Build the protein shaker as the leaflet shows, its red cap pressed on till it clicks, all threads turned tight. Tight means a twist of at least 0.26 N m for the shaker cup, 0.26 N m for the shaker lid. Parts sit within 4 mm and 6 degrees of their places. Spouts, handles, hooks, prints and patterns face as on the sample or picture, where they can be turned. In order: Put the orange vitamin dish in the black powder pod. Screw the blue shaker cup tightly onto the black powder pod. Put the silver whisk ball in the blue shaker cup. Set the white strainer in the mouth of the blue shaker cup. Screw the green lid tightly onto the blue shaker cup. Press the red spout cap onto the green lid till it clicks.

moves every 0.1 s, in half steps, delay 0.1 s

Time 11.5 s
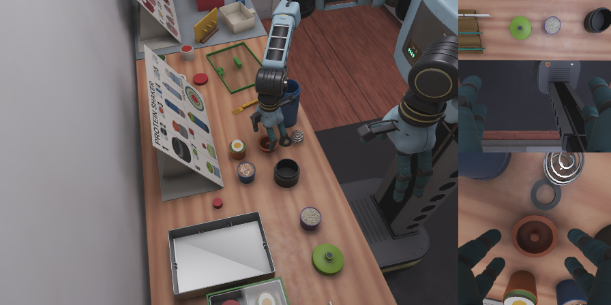C553 R513705415500600500548500412072t519456631i519544631m481544631r481456631e540634484 L562634336500600500481500598112t519566631i519434631m481434631r481566631e624595293

R501520503
R501536503
R501546503
R502546501
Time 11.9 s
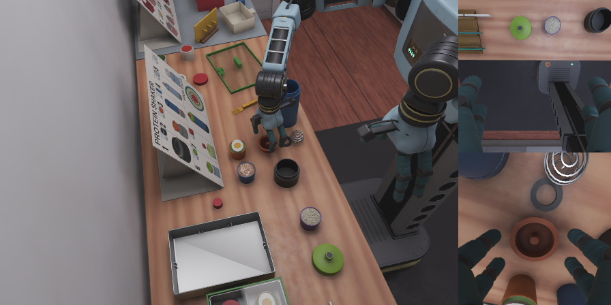C553 R513709415500600500548500412072t519456631i519544631m481544631r481456631e541636484 L562634336500600500481500598112t519566631i519434631m481434631r481566631e624595293

R502536501
hold
hold
hold
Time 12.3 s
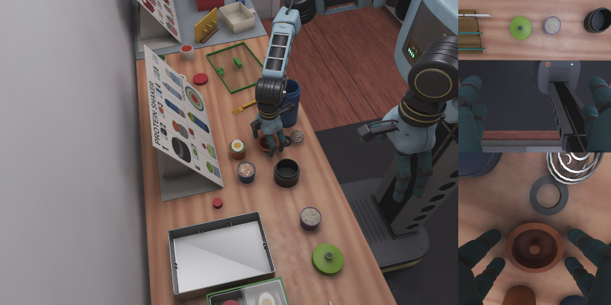C553 R513713415500600500548500412072t519456631i519544631m481544631r481456631e541638483 L562634336500600500481500598112t519566631i519434631m481434631r481566631e624595293

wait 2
Rt500504500i500495500m500495500r500505500
hold
Rt500504500i500495500m500495500r500505500
Rt500504500i500495500m500495500r500505500
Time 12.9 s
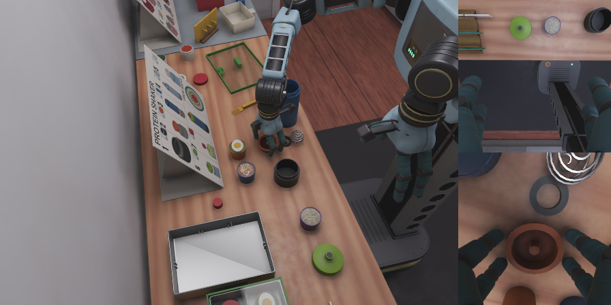C553 R513714415500600500548500412065t519459631i519540631m481540631r481460631e541638483 L562634336500600500481500598112t519566631i519434631m481434631r481566631e624595293

Rt500504500i500495500m500495500r500505500
Rt500505500i500495500m500495500r500505500
Rt500505500i500495500m500495500r500505500
Rt500505500i500499500m500499500r500500501
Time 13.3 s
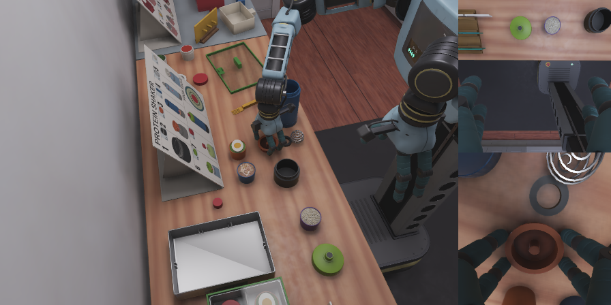C553 R513713415500600500548500412056t519464631i519536631m481536631r481464631e541638483 L562634336500600500481500598112t519566631i519434631m481434631r481566631e624595293

Rt500502500i500496500m500496500r500504500
Rt500503499i500492499m500492499r500508499
hold
Rt500504499
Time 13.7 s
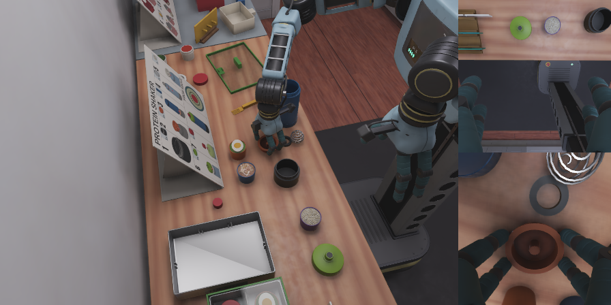C553 R513713415500600500548500412054t519465631i519535631m481535631r481465631e541638483 L562634336500600500481500598112t519566631i519434631m481434631r481566631e624595293

hold
hold
R502484501
R502466501
R503446497498494499500
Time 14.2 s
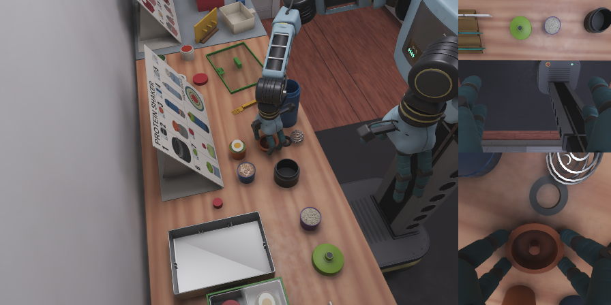C553 R513712415500600500548500412053t519465631i519535631m481535631r481465631e541637483 L562634336500600500481500598112t519566631i519434631m481434631r481566631e624595293

R505436493500488500500
R507442488500476500500
R508454486500464500500
R507468483500454500500
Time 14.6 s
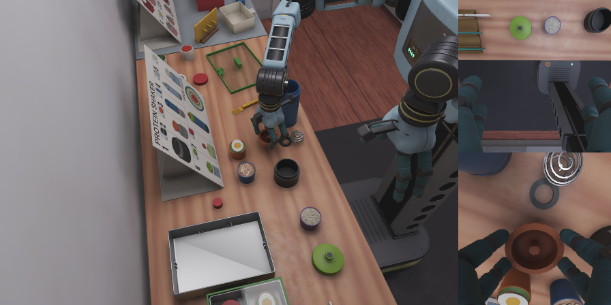C553 R513703413500600500555500416053t519465631i519535631m481535631r481465631e540634484 L562634336500600500481500598112t519566631i519434631m481434631r481566631e624595293

R508474482500450500500
R508478480500448500500
R510480480500448500500
R511482479500448500500
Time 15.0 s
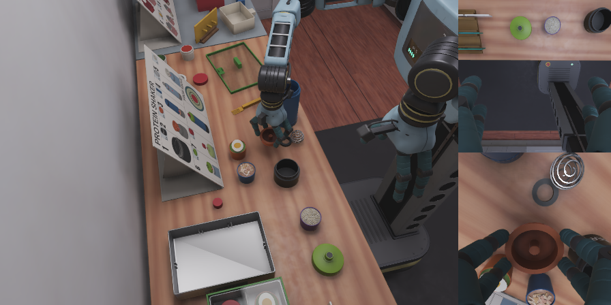C553 R515699410500600500577500437053t519465631i519535631m481535631r481465631e540632481 L562634336500600500481500598112t519566631i519434631m481434631r481566631e624595293

R511482479500448500500
R510484476500448500500
R510484476498448499500
R510486476498448499500
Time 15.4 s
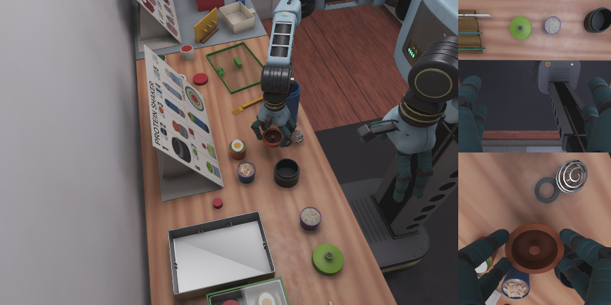C553 R516696406500600500592500461053t519465631i519535631m481535631r481465631e539630478 L562634336500600500481500598112t519566631i519434631m481434631r481566631e624595293

R513486475500448500500
R512488477499448502500
R513488475499448502500
R511490474499448502500
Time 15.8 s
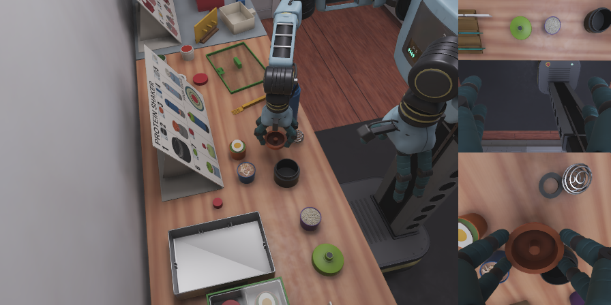C553 R517694402500600500599500484053t519465631i519535631m481535631r481465631e539630476 L562634336500600500481500598112t519566631i519434631m481434631r481566631e624595293

R511490474500448500500
R511490474500448500500
R513490475500448500500
R513490475500448500500
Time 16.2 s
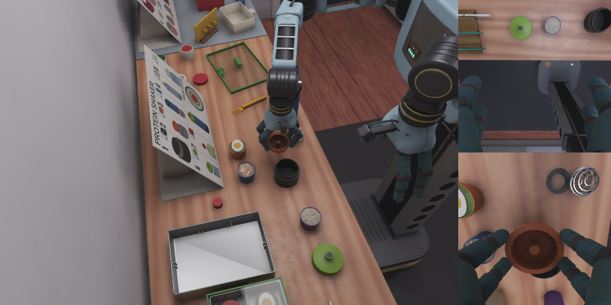C553 R519692398500600500599500516053t519465631i519535631m481535631r481465631e538629471 L562634336500600500481500598112t519566631i519434631m481434631r481566631e624595293

R513492473497448501500
R511492472497448501500
R511492472497448501500
R511492474500448500500
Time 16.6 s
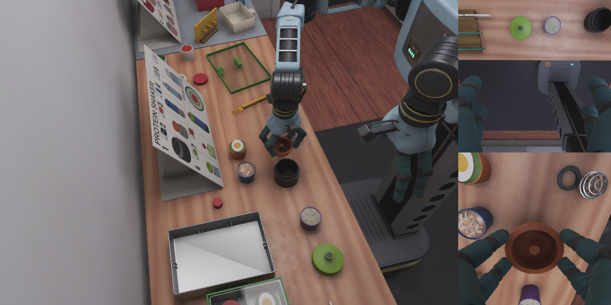C553 R521690393500600499590500543053t519465631i519535631m481535631r481465631e538628468 L562634336500600500481500598112t519566631i519434631m481434631r481566631e624595293

R513494473500448500500
R513496473500448500500
R513496473499448502500
R511500472499448502500
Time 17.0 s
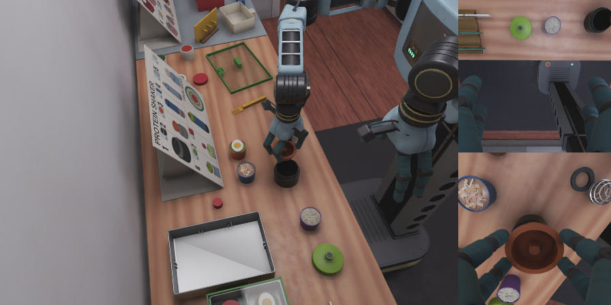C553 R522689389500600499577500564053t519465631i519535631m481535631r481465631e539628465 L562634336500600500481500598112t519566631i519434631m481434631r481566631e624595293

R513502475499448502500
R511510479500448500500
R510518482500448500500
R506526490500448500500
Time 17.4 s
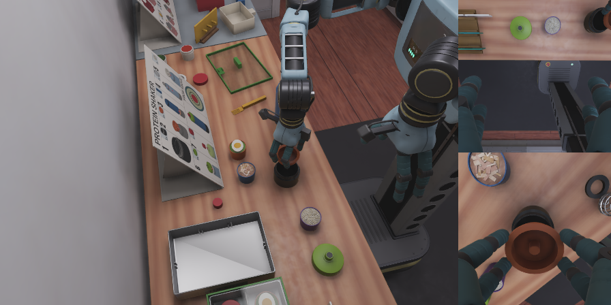C553 R524690384500600500553500585053t519465631i519535631m481535631r481465631e539628460 L562634336500600500481500598112t519566631i519434631m481434631r481566631e624595293

R504528495499452502500
R503522499499464502500
hold
hold
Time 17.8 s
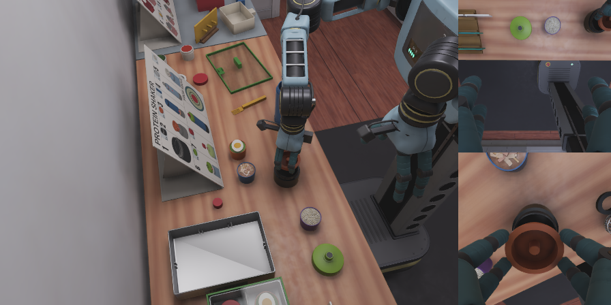C553 R524694384500600499534501594053t519465631i519535631m481535631r481465631e540630458 L562634336500600500481500598112t519566631i519434631m481434631r481566631e624595293

hold
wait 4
R502500505
hold
hold
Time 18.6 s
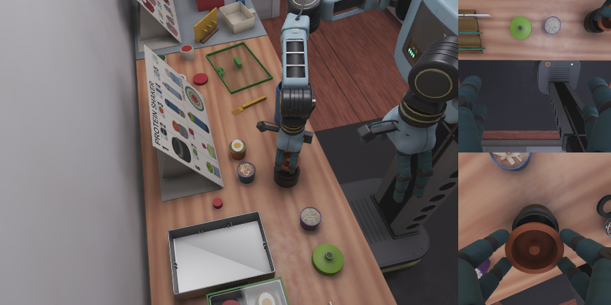C553 R524694384500600499533501595053t519465631i519535631m481535631r481465631e540630459 L562634336500600500481500598112t519566631i519434631m481434631r481566631e624595293

hold
R501502503
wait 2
R501514503501500498500
R501528503
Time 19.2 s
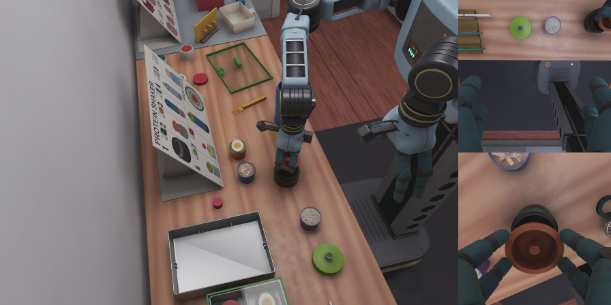C553 R524694384500600499533501595053t519465631i519535631m481535631r481465631e540630459 L562634336500600500481500598112t519566631i519434631m481434631r481566631e624595293

R501542503
R501546503
R501542503
R501534503
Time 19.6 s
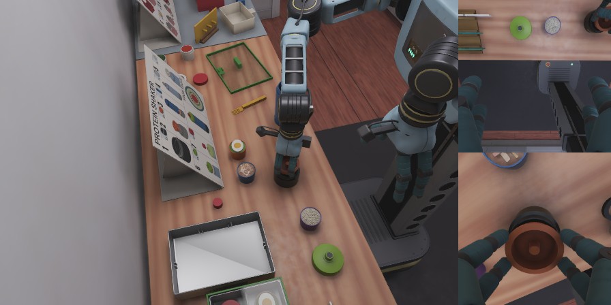C553 R524700384500600500533500595053t519465631i519535631m481535631r481465631e540632458 L562634336500600500481500598112t519566631i519434631m481434631r481566631e624595293

R502524501
hold
hold
hold
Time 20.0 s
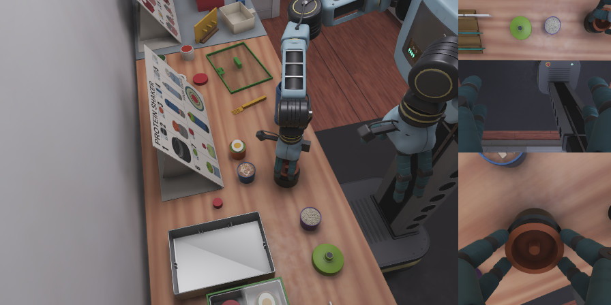C553 R524703384500600500533500595053t519465631i519535631m481535631r481465631e540634457 L562634336500600500481500598112t519566631i519434631m481434631r481566631e624595293

hold
Rt500502500i500495499m500495499r500505499
Rt500501500i500498500m500498500r500502500
Rt500499500i500501500m500501500r500499500
Rt500497500i500503500m500503500r500497500
Rt500495500i500505500m500505500r500495500
Rt500492500i500508500m500509500r500492500
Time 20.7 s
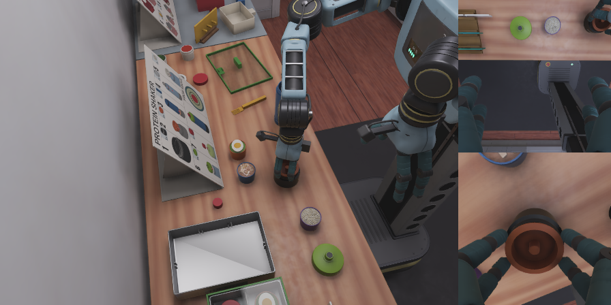C553 R524703384500600500533500595060t519462631i519538631m481537631r481462631e540634457 L562634336500600500481500598112t519566631i519434631m481434631r481566631e624595293

Rt500494500m500507500r500494500
Ri500504500m500504500
hold
hold
R501484503t500494500i500506500m500506500r500494500
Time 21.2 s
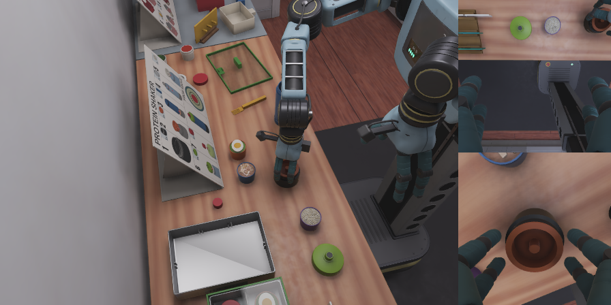C553 R524703384500600500533500595071t519456631i519543631m481544631r481456631e540634457 L562634336500600500481500598112t519566631i519434631m481434631r481566631e624595293

R503466503
R502442505498496499500t500496500
R502426510498492499500
R503416525500480500500
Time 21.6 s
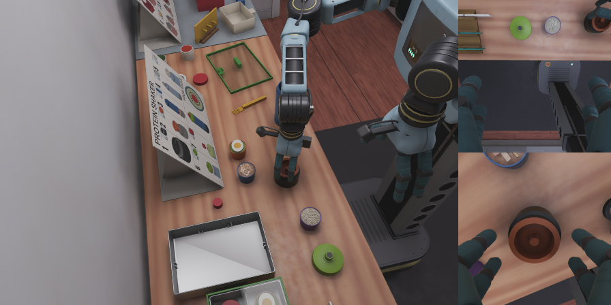C553 R524698384500600499532500595082t519451631i519549631m481549631r481451631e540632458 L562634336500600500481500598112t519566631i519434631m481434631r481566631e624595293

R505412541500468500500
R508420560500458500500
R510430576500452500500
R512440587500450500500
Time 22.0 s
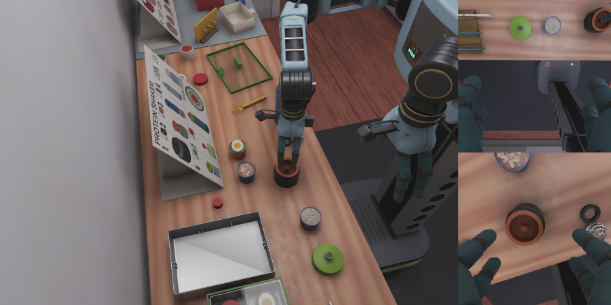C553 R525684390500600499516501599082t519451631i519549631m481549631r481451631e539626464 L562634336500600500481500598112t519566631i519434631m481434631r481566631e624595293

R510450595501450498500e504466590
R511458598501450498500
R512466602503450499500
R513470605502450501500
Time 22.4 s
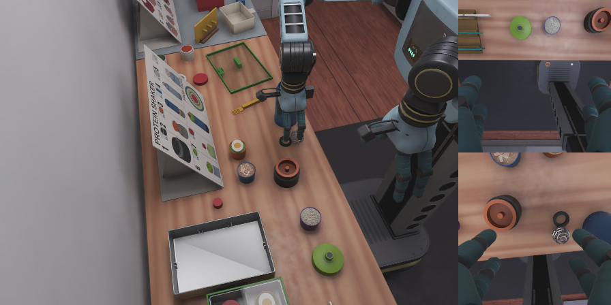C553 R526675406500600499486501599082t519451631i519549631m481549631r481451631e539621482 L562634336500600500481500598112t519566631i519434631m481434631r481566631e624595292

R515474606502450501500
R515476606501450498500
R514478608501450498500
R514482608501450498500
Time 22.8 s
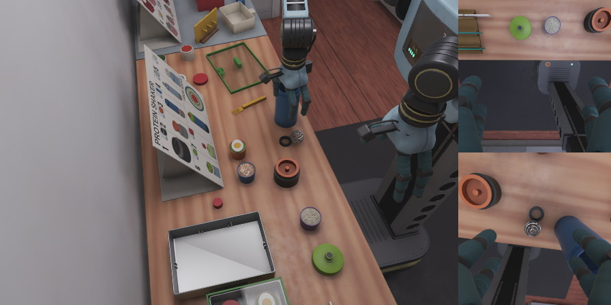C553 R528672420500600499463501593082t519451631i519549631m481549631r481451631e542619494 L562634336500600500481500598112t519566631i519434631m481434631r481566631e624595292

R514486608503450499500
R513492605502450501500
R513502599502454501500
R511518574501460498500
